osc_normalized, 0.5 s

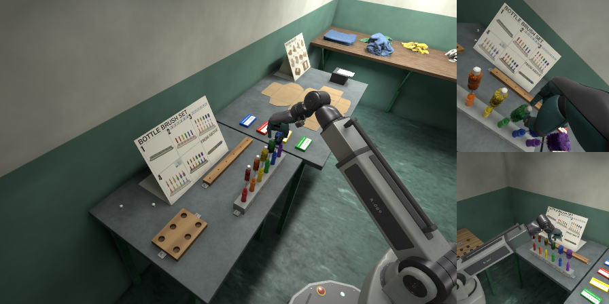R 635 -215 238, 0 0 -100, 100 3 0, 5, tips 15 32 122, 16 70 123, 6 34 79, -9 30 72, -18 31 63. Base. Camera 353 583 874, 39 -64 -66, -82 -57 6

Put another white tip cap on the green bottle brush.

[0.014, -0.001, 0.116, 0.000, 0.000, 0.000, 0.75, 0.000, 0.000, 0.000, 0.001, -0.008, 0.005, 0.001, 0.009, 0.027, 0.000, 0.005, 0.026, -0.003, 0.008, 0.018, 0.000, 0.000, 0.000]
